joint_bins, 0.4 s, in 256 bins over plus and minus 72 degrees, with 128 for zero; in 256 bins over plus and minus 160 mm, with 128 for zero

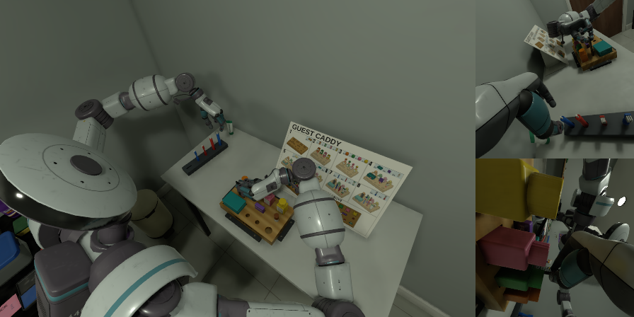R joints 84 49 -45 109 148 -90 -143, 543 -79 927, -10 94 -33, -99 -5 15, 0, tips 21 48 152, 25 68 154, 9 56 79. L joints 134 60 -90 100 117 -66 -39, 733 233 949, 0 0 -100, -25 97 0, 23, tips 21 -28 153, 22 -88 155, 9 -54 93. Torso joints 279. Camera 221 -454 1634, 45 50 -74, 63 -76 -13

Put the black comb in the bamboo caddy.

127 128 128 128 127 128 127 1 126 116 132 126 139 131 128 128 128 128 128 128 128 128 128 128 49 128 128 128 128 128 128 128 128 128 128
